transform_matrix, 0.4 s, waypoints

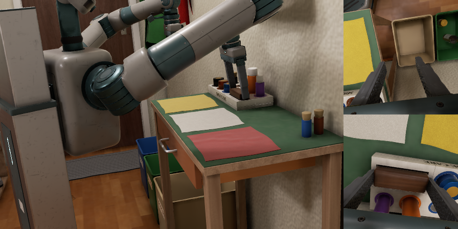R 590 -134 831, 13 -4 -99, 35 94 0, 103. L 571 232 907, 0 0 -100, 36 93 0, 60. Base. Camera -380 -1206 1176, 51 81 -27, 83 -55 -9
right matrix: -0.928 0.351 0.126 0.590 0.348 0.936 -0.044 -0.134 -0.133 0.003 -0.991 0.831; gripper: 0.103
left matrix: -0.933 0.361 -0.004 0.571 0.361 0.933 -0.003 0.232 0.002 -0.004 -1.000 0.907; gripper: 0.060
base: 0.000 0.000 0.000

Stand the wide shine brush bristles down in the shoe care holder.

right matrix: -0.928 0.352 0.126 0.591 0.349 0.936 -0.043 -0.134 -0.133 0.004 -0.991 0.831; gripper: 0.118
left matrix: -0.933 0.361 -0.004 0.571 0.361 0.933 -0.002 0.231 0.003 -0.003 -1.000 0.907
